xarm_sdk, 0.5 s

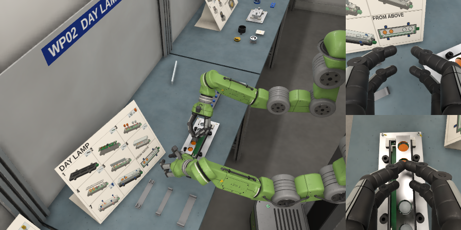R 581 -120 81, 23 62 -75, 94 -34 1, 0, tips 18 -3 146, 18 9 147, -18 17 147, -18 -15 147. L 686 61 117, 54 -54 -64, -71 -71 1, 21, tips 18 19 147, 18 -18 147, -18 -18 146, -18 18 147. Base. Camera 568 762 1172, 9 -67 -74, -100 -8 -5
right.set_servo_cartesian([580.9, -120.4, 80.8, 179.6, -41.1, 70.2])
right.set_gripper_position(0)
right.move_thumb(18.4, -2.7, 146.5)
right.move_index(18.4, 8.6, 146.6)
right.move_middle(-18.4, 17.1, 147.0)
right.move_ring(-18.4, -15.0, 147.3)
left.set_servo_cartesian([685.7, 61.1, 117.0, 179.5, -50.1, -44.6])
left.set_gripper_position(139)
left.move_thumb(18.4, 18.6, 146.6)
left.move_index(18.4, -18.0, 146.7)
left.move_middle(-18.4, -18.1, 146.5)
left.move_ring(-18.4, 18.4, 146.6)
base.move(0.0, 0.0, 0.0)

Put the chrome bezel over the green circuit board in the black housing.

right.set_servo_cartesian([581.3, -121.1, 69.6, 179.5, -41.1, 70.2])
right.move_thumb(18.4, 4.2, 143.4)
right.move_index(18.4, -1.4, 142.6)
right.move_middle(-18.4, 6.1, 143.7)
right.move_ring(-18.4, -3.5, 143.1)
left.set_servo_cartesian([685.8, 61.1, 116.9, 179.5, -50.1, -44.5])
left.set_gripper_position(142)
left.move_thumb(18.4, 18.9, 146.4)
left.move_index(18.4, -18.3, 146.8)
left.move_middle(-18.4, -18.9, 146.8)
left.move_ring(-18.4, 18.9, 146.2)
base.move(0.1, 0.0, 0.0)
